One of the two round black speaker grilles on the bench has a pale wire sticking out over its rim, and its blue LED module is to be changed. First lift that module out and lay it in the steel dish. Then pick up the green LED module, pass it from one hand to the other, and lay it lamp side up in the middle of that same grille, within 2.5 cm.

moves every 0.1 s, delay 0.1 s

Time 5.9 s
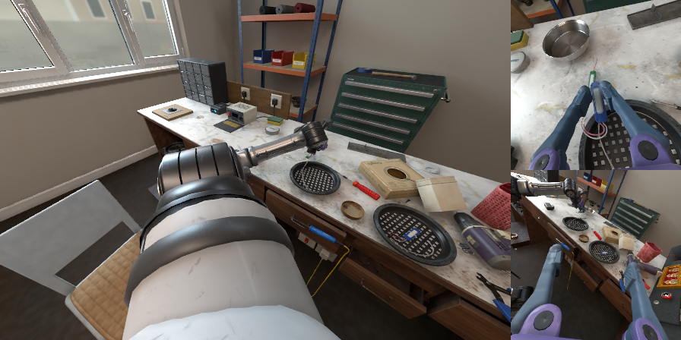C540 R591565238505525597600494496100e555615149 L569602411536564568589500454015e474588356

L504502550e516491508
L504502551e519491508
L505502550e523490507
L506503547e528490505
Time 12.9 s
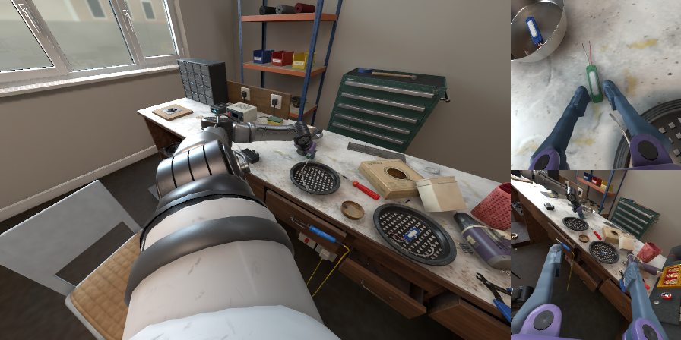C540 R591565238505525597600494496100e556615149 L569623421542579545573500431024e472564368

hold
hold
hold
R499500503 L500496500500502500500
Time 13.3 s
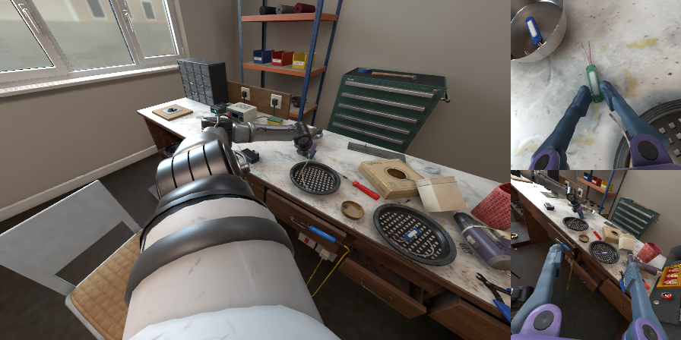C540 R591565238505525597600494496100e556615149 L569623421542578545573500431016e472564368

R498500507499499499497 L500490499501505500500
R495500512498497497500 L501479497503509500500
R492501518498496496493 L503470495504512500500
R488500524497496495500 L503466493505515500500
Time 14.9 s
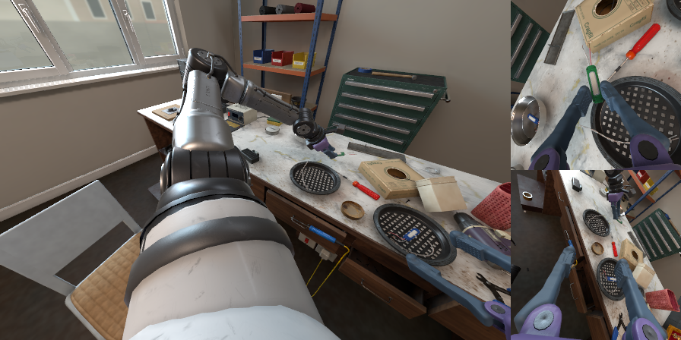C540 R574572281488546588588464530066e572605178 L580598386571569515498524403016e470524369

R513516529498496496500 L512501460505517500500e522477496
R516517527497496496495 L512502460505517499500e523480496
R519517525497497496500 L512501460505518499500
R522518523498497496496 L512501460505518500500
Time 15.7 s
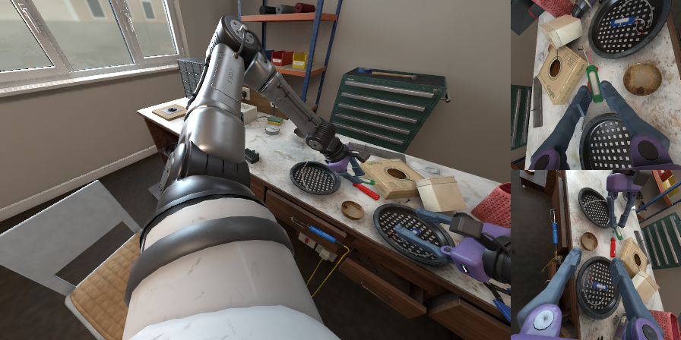C540 R591588303485555582579457544047e577596190 L591599351572568488450539422016e489511366

R525517518498497496500 L511501462505518500500
R522516517499498497500 L511501462505517500500
R518514513499499497500 L510501465505515499500e522497494
R514510510499499498497 L507501472504513499500e517499495
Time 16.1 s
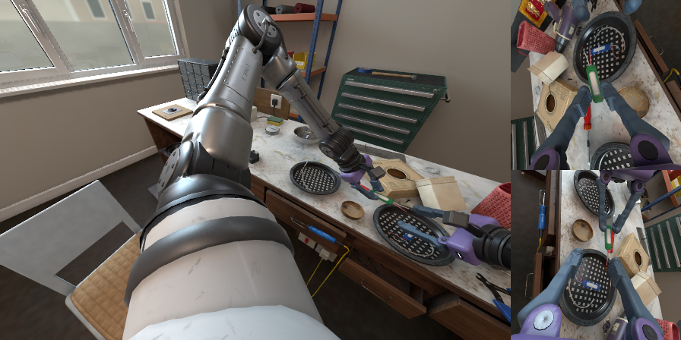C540 R601595311484558580574454548043e579590198 L595600334568569475433545441016e500507363

R509506507499499499500 L505500481502509500500e512498496
R505503504 L503500490501504500500e508499497
R502501502500500499500 L502500496501502500500e503499499
Le501500500
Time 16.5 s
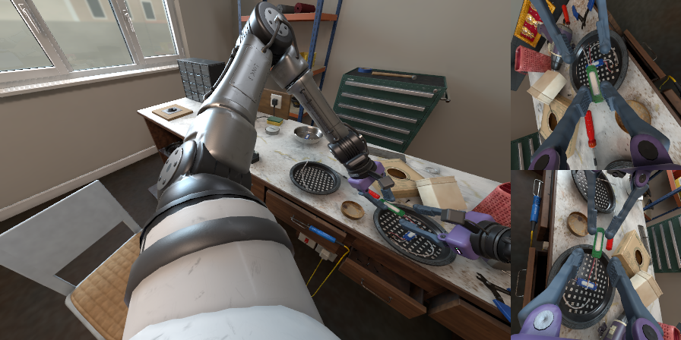C540 R605598314483559579573454550040e579587201 L598600327565569470427547451016e506506361

hold
hold
hold
R499502504
R497504508501499501500
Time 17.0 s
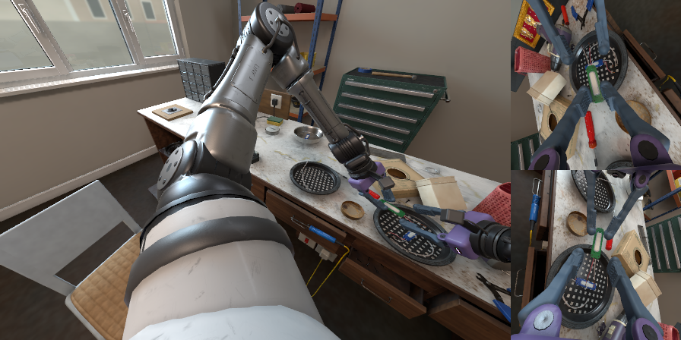C540 R605598314484559579573453550040e579587201 L598600327565570470427547451016e506507361

R495505511
R495506512501499501500
R495505511
R497504509501499500500
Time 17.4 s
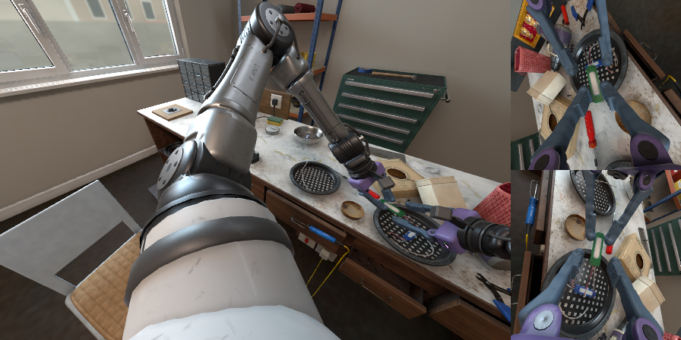C540 R603600319482558579572453551040e578586205 L598600327565570470427547451016e506507361

R498502505501499500500
hold
hold
R501501500500500500460
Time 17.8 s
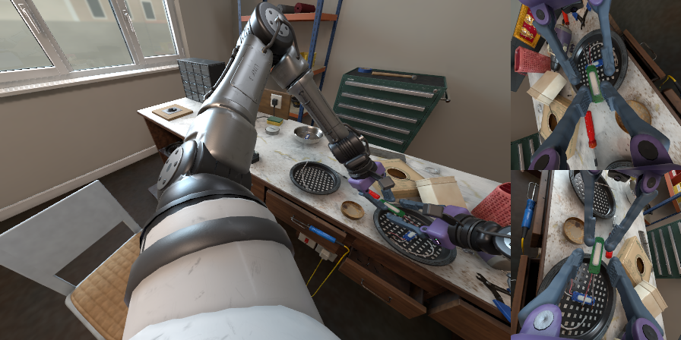C540 R602601321481557580572453551040e577585207 L598600327565570470427547451016e506507361

hold
R500500500
hold
hold
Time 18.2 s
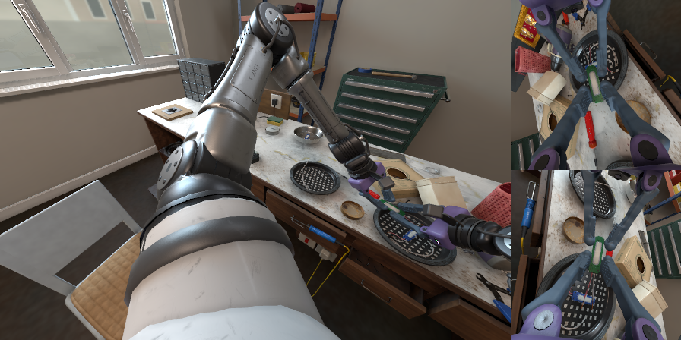C540 R602601321481557580572453551017e577585207 L598600327565570470427547451016e506507361

L500500500
hold
hold
L500500500500500500524
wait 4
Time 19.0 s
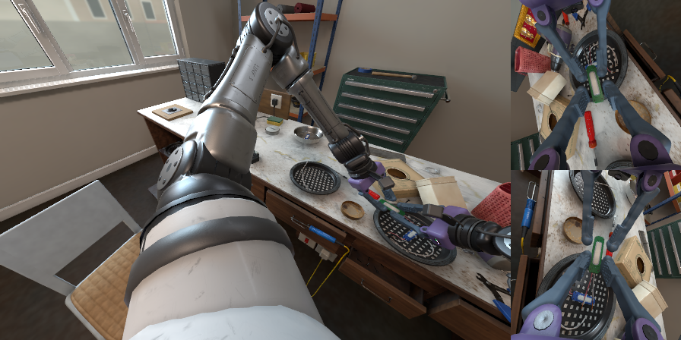C540 R602601321481557580572453551016e577585207 L598600327565570470427547451035e506507361

hold
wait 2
L496498503500501500500
L490495508499502501500
L480491516497503502500
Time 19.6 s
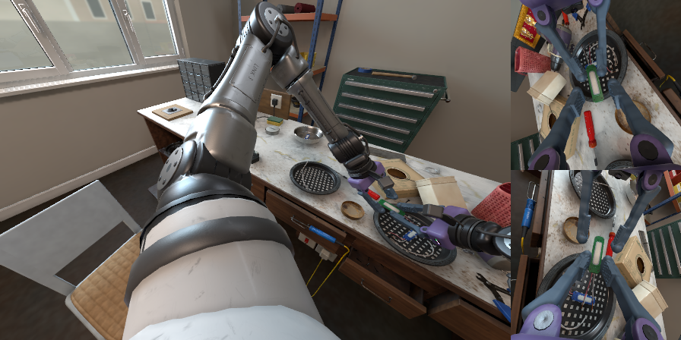C540 R602601321481557580572453551016e577585207 L597600327565570469426547452040e506506361

L472489523497504502497
L464495528496505503500
L459503529495505503496
L457509530496505503500
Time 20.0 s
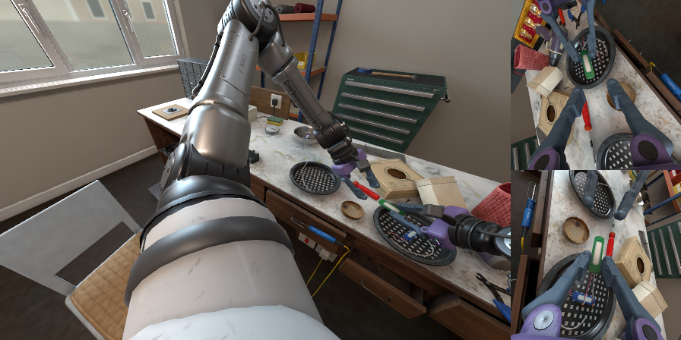C540 R602601321481557580572453551016e577585207 L585596337561570462422543454037e496500360

L457511529496505504500e481502502
L457511528496506504500e486502502
L457511529496506504500
L457512530496506504500e481512506
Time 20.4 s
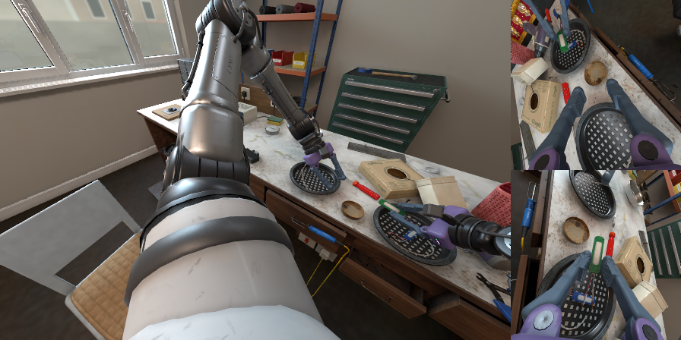C540 R602601321481557580572453551016e577585207 L566600350554570453417536458036e486501361

L457512529495506503496e482514506
L460511526496505503500
L465510523497504503500
L475507516498503502500
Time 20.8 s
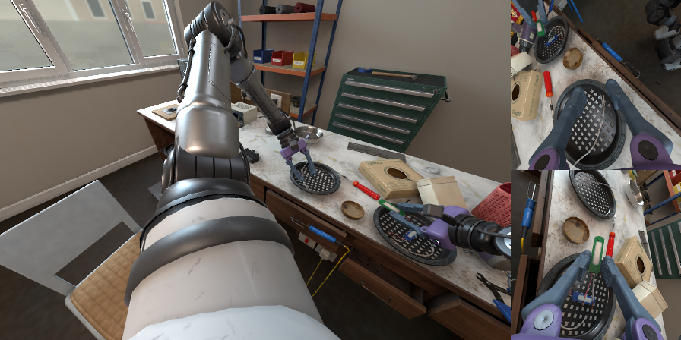C540 R602601321481557580572453551016e577585207 L548605362547569444412529462032e479506364

L485504510498502502500
L493502505
hold
hold
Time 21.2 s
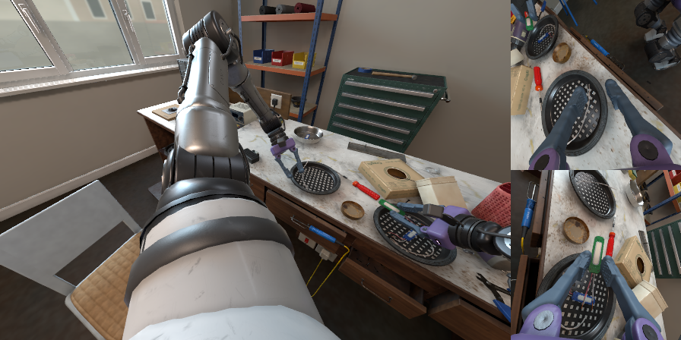C540 R602601321481557580572453551016e577585207 L540607367543568441410526464032e477509365

L500500501
hold
L500500500
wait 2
L501506500
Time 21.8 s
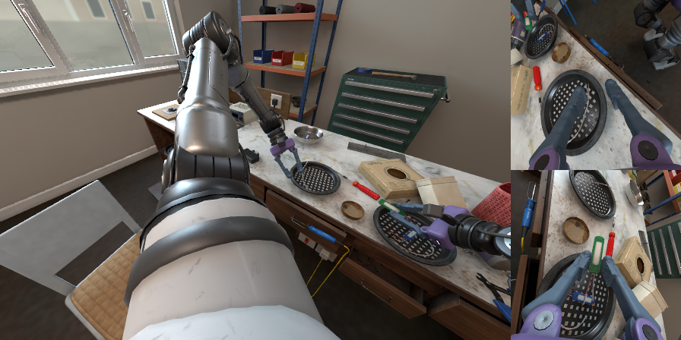C540 R602601321481557580572453551016e577585207 L540607368543568441410526464032e478509365

L502512500500501500497
L503517501
L503519501
L503518501
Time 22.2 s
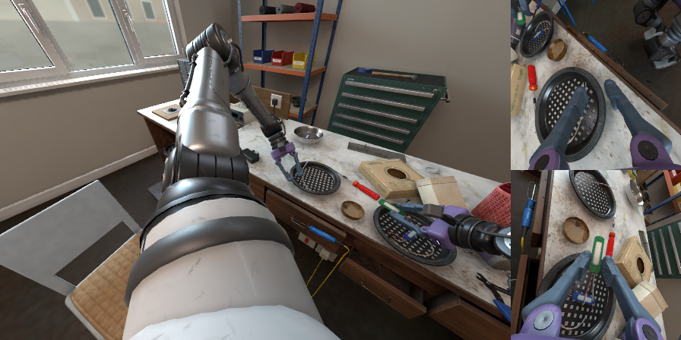C540 R602601321481557580572453551016e577585207 L541613368542568440410526465029e478514367

L503515501
L503512502
L502510501
L501506501
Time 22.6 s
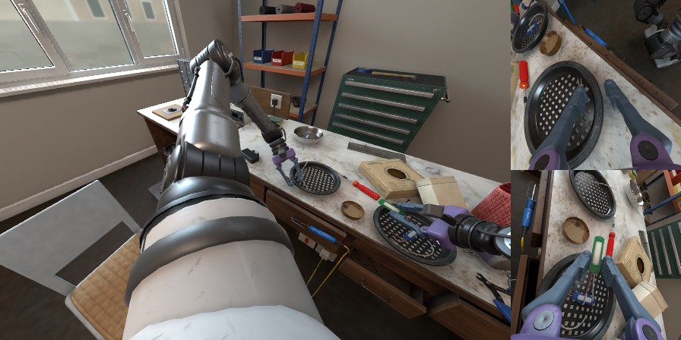C540 R602601321481557580572453551016e577585207 L542619368542568440410526465029e477521369

hold
hold
L500499499501500500471
hold
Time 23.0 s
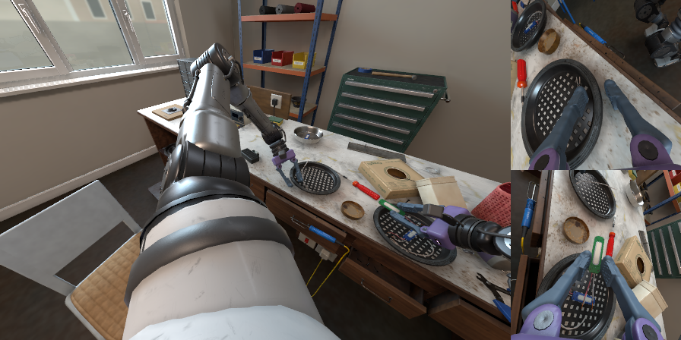C540 R602601321481557580572453551016e577585207 L542620368543568441410526465029e477522369

L500500500
hold
hold
hold
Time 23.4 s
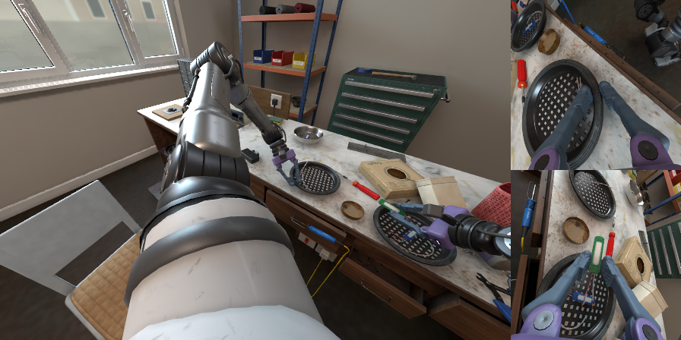C540 R602601321481557580572453551016e577585207 L542620368543569441410526465013e477522369

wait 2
Re503498498
Re511492493
R500499500e516487490
Re517484490
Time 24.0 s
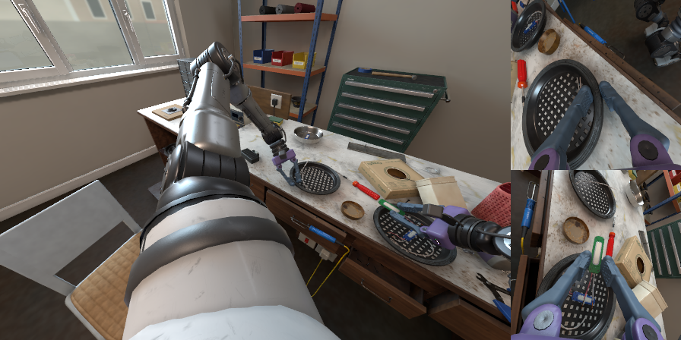C540 R602601321481557580572453551016e579584206 L542620368543569441410526465013e477522369

R500500500e516483491
Re515482492
Re514481494
Re513480495
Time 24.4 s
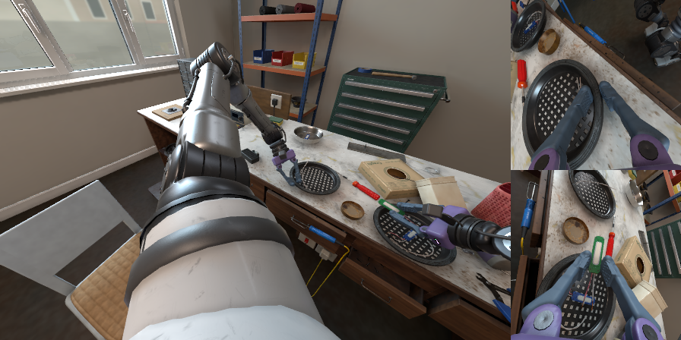C540 R602601321481557580572453551016e586576202 L542620368543569441410526465013e477522369

R499500500500500501500e510482496 L500500499
R494501501499501502500e505490498 L499500494
R486502503498504503500 L496500487
R475504505496507505500 L493500477499500500500
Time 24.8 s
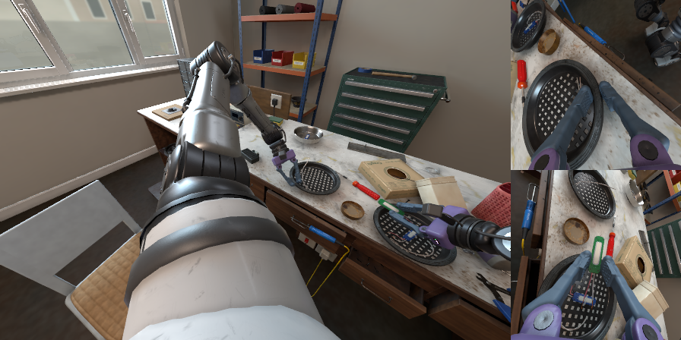C540 R601601321481557580573454551016e590569200 L542620367543569441410526465013e477521369

R465505507495509508500 L490499470
R458506509494511509500 L487499467e489488495
R455507510493512510500 L486499465e486490495
R454507510492512511500 L485499465e484492495
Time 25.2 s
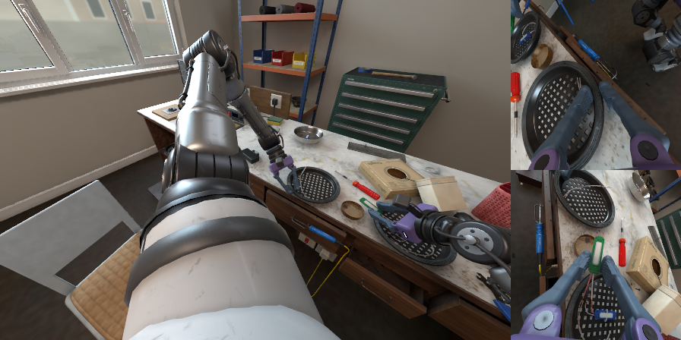C540 R587604325485561578584466543016e590567202 L538620355543569441410526465013e474516367

R454508510492513511500 L485499466e483495495
R454508510493513511500 L486500465e485496495
R455507509493512511500 L489500464e487498496
R459506508493511510500 L492499465e489500497
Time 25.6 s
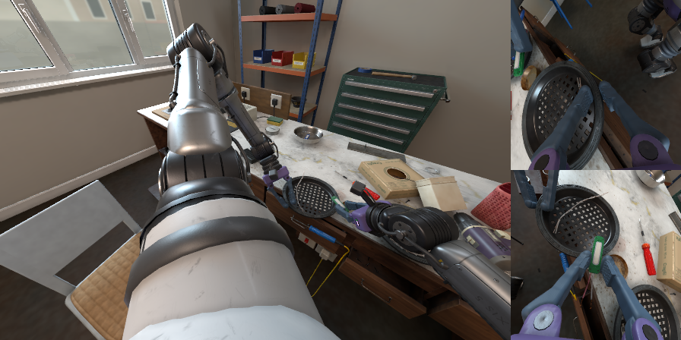C540 R566607329489567573595485528016e586565210 L531620340543568441410526465013e467513365

R465505507495510508500 L495499470e491502498
R477504505497507506500 L497500479e493503499
R487502502498504503500 L499500488e496503500
R494501501 L500500495
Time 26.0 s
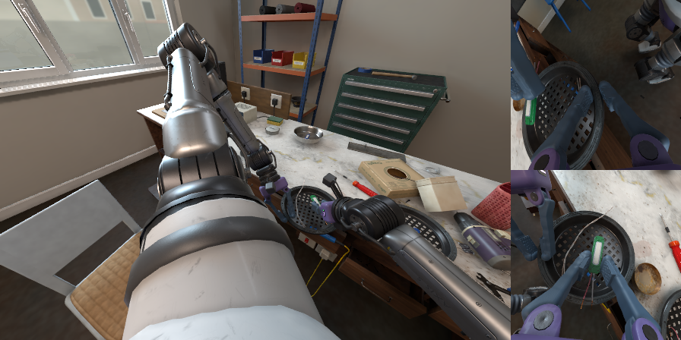C540 R551609333491572569599498515016e579566218 L528620327543568441410526465013e463514364

R497501501499500501500 L500500498
hold
hold
hold
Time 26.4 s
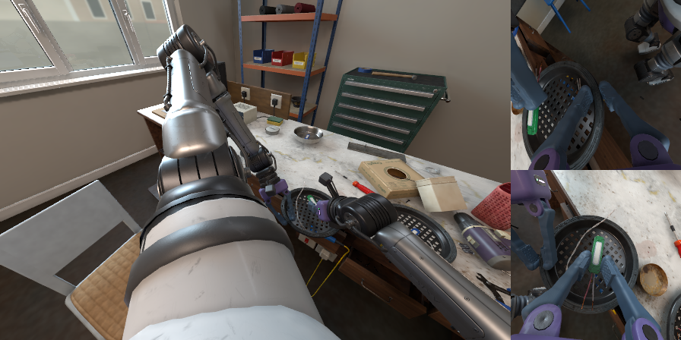C540 R549610333490573568599500514016e578566219 L528620325543568441410526465013e462514364

R501505499
R501511499
R500516500501501500500
R500519500
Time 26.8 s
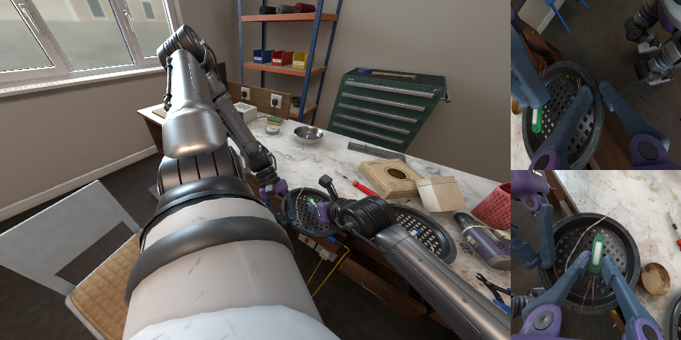C540 R549612333490573568599500514016e578568218 L528620325543568441410526465013e462514364

R500517500
R501511500
R500508500
R500507500500500500516
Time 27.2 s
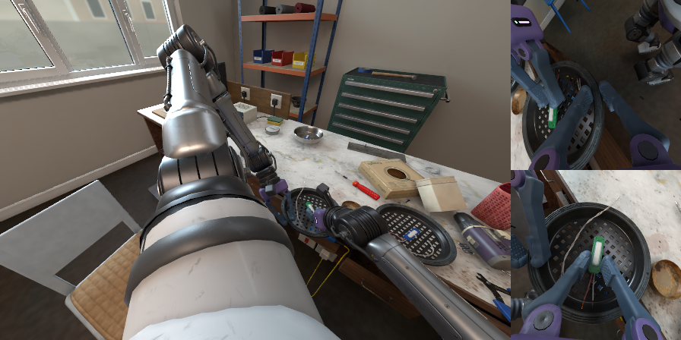C540 R550619333491572569599500513016e576571218 L528620325543568441410526465013e462514364

hold
R500501500
hold
hold
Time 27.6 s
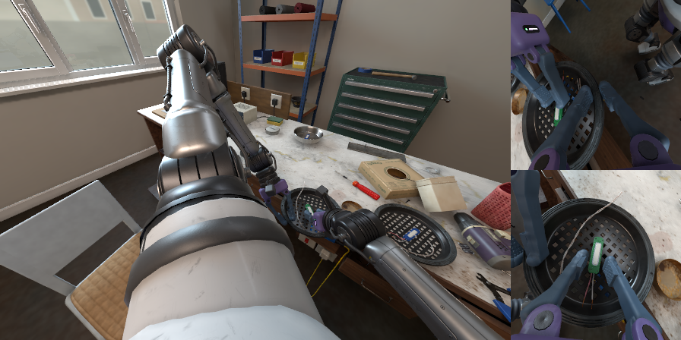C540 R549621333491572569599500513033e576572218 L528620325543568441410526465013e462514364

hold
R500493498
R501485495
R502474489
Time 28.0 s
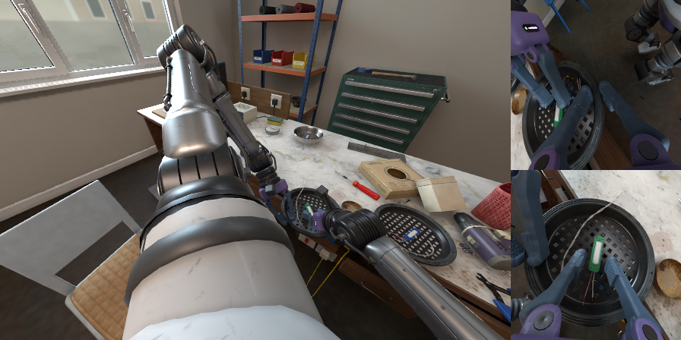C540 R549620333491572569599500513033e576572218 L528620325543568441410526465013e462514364

R503465482500500500503 L500500502
R505464471 L501500513
R506468462499500500507 L504499526
R506474458 L508499537
